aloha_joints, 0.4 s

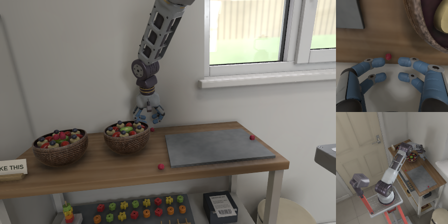R joints 59 65 72 -20 28 -46, 578 -676 51, 2 -34 -94, 100 7 -1, 25, tips 18 -21 131, 18 20 131, -18 21 131, -18 -21 131. Torso joints 523. Camera 559 118 329, -8 -95 -29, -99 10 -5
[1.026, 1.126, 1.248, -0.355, 0.482, -0.805, 0.20, 0.018, -0.021, 0.131, 0.018, 0.020, 0.131, -0.018, 0.021, 0.131, -0.018, -0.021, 0.131, 0.523]

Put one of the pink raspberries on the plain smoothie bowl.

[1.047, 1.148, 1.234, -0.310, 0.466, -0.915, 0.19, 0.018, -0.020, 0.131, 0.018, 0.019, 0.131, -0.018, 0.021, 0.131, -0.018, -0.021, 0.131, 0.523]
